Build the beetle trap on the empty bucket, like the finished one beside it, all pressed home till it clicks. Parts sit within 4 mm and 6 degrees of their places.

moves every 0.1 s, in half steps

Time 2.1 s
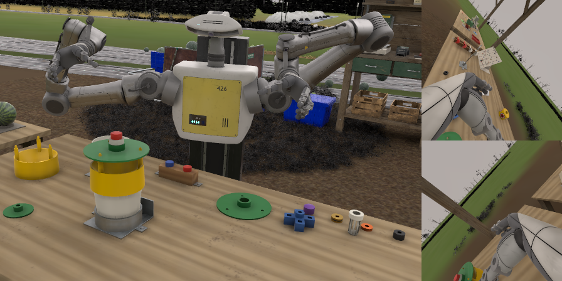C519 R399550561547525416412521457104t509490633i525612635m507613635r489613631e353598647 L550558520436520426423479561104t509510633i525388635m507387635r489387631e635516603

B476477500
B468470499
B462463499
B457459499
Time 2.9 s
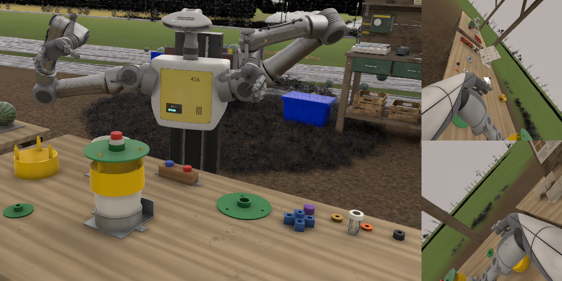C519 R371550602547525415412521457104t509490633i525612635m507613635r489613631e328598685 L522557561436520426424479561104t509510633i525388635m507387635r489387631e610516640

B453454499
B456457500
B460462499
B466468499
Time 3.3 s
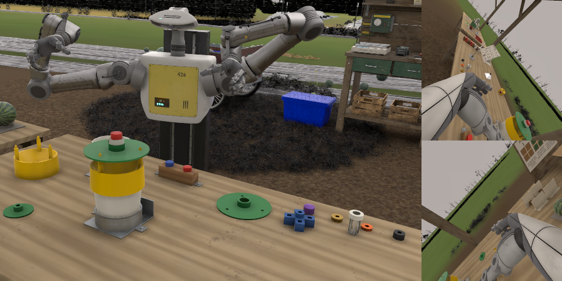C519 R357550623547525415412521457104t509490633i525612635m507613635r489613631e314598707 L507557581436520426424480561104t509510633i525388635m507387635r489387631e595516661

B473474499
B480481500
B488489500
hold
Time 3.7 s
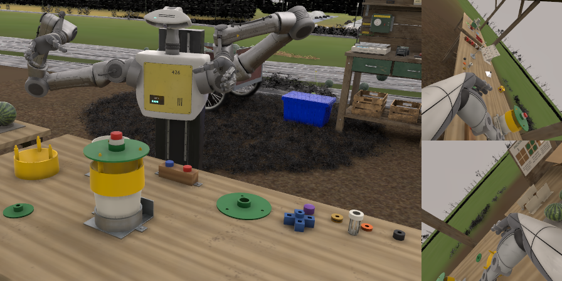C519 R351550632547525415412521457104t509490633i525612635m507613635r489613631e307598717 L502557590436520426424480561104t509510633i525388635m507387635r489387631e588516671

hold
hold
hold
hold
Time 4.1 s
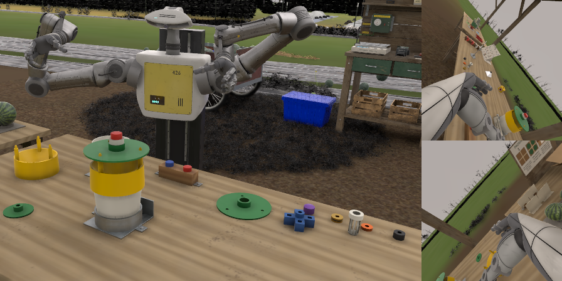C519 R352550631547525415412521457104t509490633i525612635m507613635r489613631e307598717 L503557589435520426424479561104t509510633i525388635m507387635r489387631e588516671

hold
hold
hold
Lt500501500i500499500
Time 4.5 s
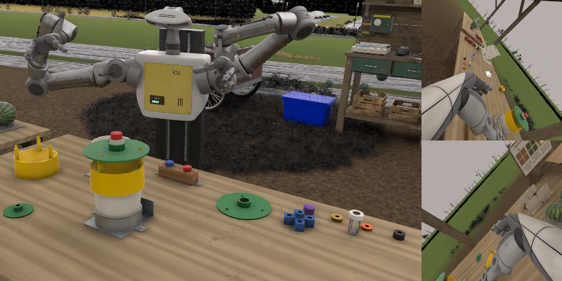C519 R352550631547525415412521457104t509490633i525612635m507613635r489613631e307598717 L502557589435520426424479561104t509510633i525387635m507387635r489387631e588516671

Lt499506498i500492497m500496498r500499499
Lt498516493i500481489m500486492r500491495
Lt497523486i500475481m500478485r500485490
Lt498522484i500481483m500480484r500478484
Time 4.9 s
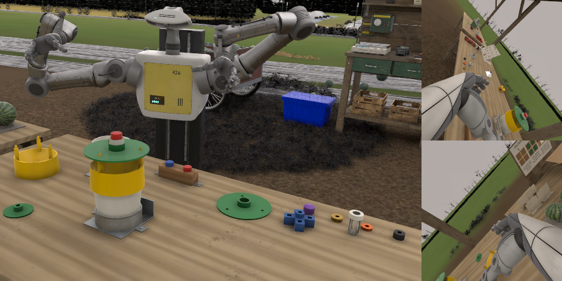C519 R352550631547525415412521457104t509490633i525612635m507613635r489613631e307598717 L502557589435520426424479561104t506530623i525366621m507369624r489375624e588516671

Lt499513489i500491490m500484485r500480483
Li500494494
Lt500502498r500493494
hold
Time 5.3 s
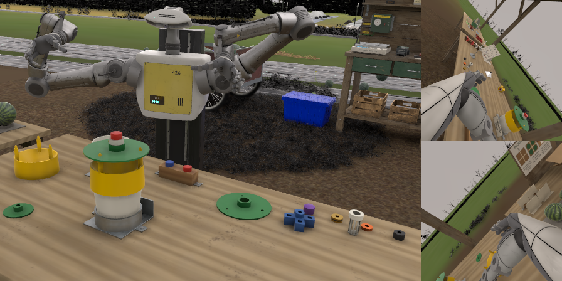C519 R352550631547525415412521457104t509490633i525612635m507613635r489613631e307598717 L502557589435520426424479561104t506539615i525358612m507358612r489357609e588516671

hold
L503502503503500503500
L507506502508498510500
L511510501512496517500e513514502
L513516502519496525500e518522504
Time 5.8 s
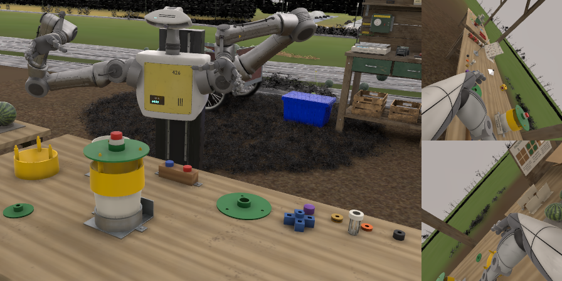C519 R352550631547525415412521457104t509490633i525612635m507613635r489613631e307598717 L503559589435519426425471559104t506539615i525358612m507358612r489357609e590518671

L511520502524494534500e528530501
L510524505529494543500e532540500
L506524504535494552500e536548500
L500522506540494562500e540558499
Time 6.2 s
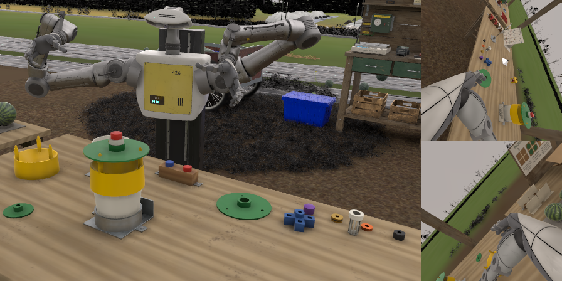C519 R352550631547525415412521457104t509490633i525612635m507613635r489613631e307599717 L505563590433515427436439546104t506539615i525358612m507358612r489357609e596526672

L492516507545496571500e538568493
L483506506549496581500e540578488
L475494502552496590500
L472480497556498597500e535598473
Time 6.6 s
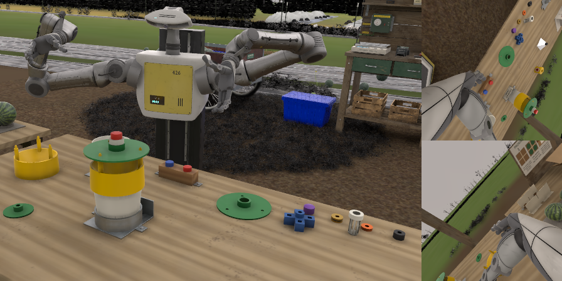C519 R352550631547525415412521457104t509490633i525612635m507613635r489613631e307599717 L501564591432501427482403516104t506539615i525358612m507358612r489357609e604541670

L473464488559498605500e528608463
L475450475563498611500e520614453
L481442458569498614500e510620442
L489438438574498616500e498624431
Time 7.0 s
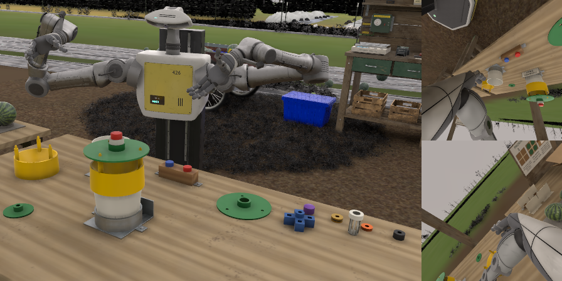C519 R352550631547525415412521457104t509490633i525612635m507613635r489613631e307598717 L496554585441485421556422472104t506539615i525358612m507358612r489357609e608562661

L497446417580498616500e484622423
L502462394586498614500e470622417
L499488374593498610500e452616409
L486520359601498603500e439608407
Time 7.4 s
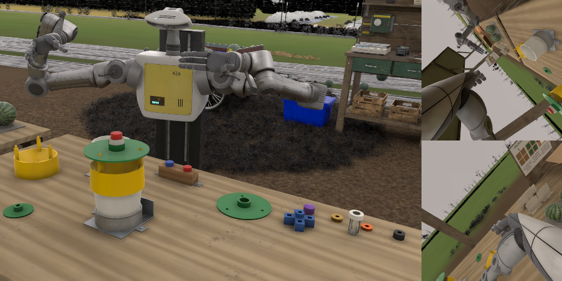C519 R352550631547525415412521457104t509490633i525612635m507613635r489613631e307598717 L496547563452496412587513452104t506539615i525358612m507358612r489357609e603585644

L462556352606500593500e422596402
L429592355610502581500e406586399
L391614366612504567500
L355608391605504555500
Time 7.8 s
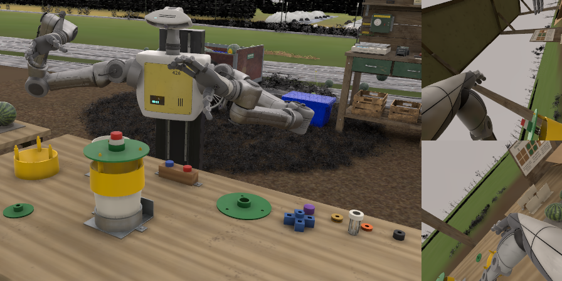C519 R352550631547525415412521457104t509490633i525612635m507613635r489613631e307598717 L482566533442533425556583493104t506539615i525358612m507358612r489357609e584601623

L328572423586504540500e353544398
L312528456566504526500e343524406
L304504484553506514500e341504417
L308498502553506505500e339490430
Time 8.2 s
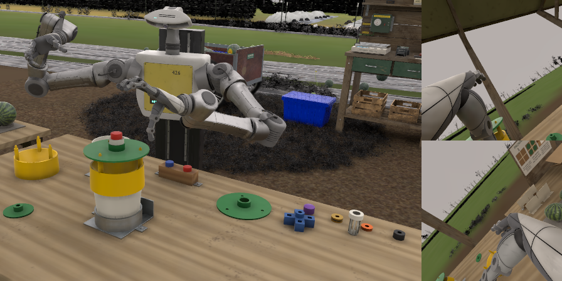C519 R352550631547525415412521457104t509490633i525612635m507613635r489613631e307598717 L444576522430553452538584538104t506539615i525358612m507358612r489357609e554606604

L320510511556502498500e340480445
L341524518560496490500e349474461
L367536526560492484500e364472474
L392540537557492481500e378472484
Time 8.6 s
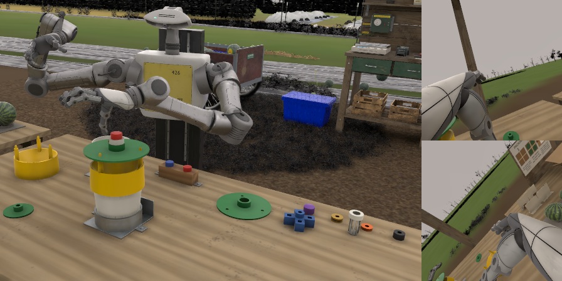C519 R352550631547525415412521457104t509490633i525612635m507613635r489613631e307598717 L410583526433572479541558570104t506539615i525358612m507358612r489357609e523600595

L410538546552492478500e392470493
L421536554545494476500e403472499
L433532559538496476500e412472503
L444528559532496476500
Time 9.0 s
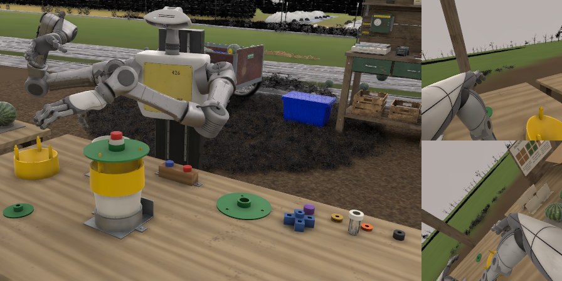C519 R352550631547525415412521457104t509490633i525612635m507613635r489613631e307598717 L393592538446584504545524586104t506539615i525358612m507358612r489357609e503595594

L456522555526498478500
L466516550519500483500
L476510540514500487500e456488509
L487508530511500490500
